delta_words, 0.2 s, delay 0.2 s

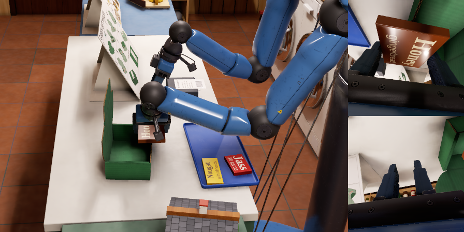R -40 873 1637, -38 93 0, 2 1 -100, 30. L -41 912 1443, -3 84 55, -100 1 -7, 84. Base. Camera 1017, 2 51 86, 100 -3 0

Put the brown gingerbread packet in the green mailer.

R right 0 L left 61 down 9 near 30 cw 4 close 5 B500500500
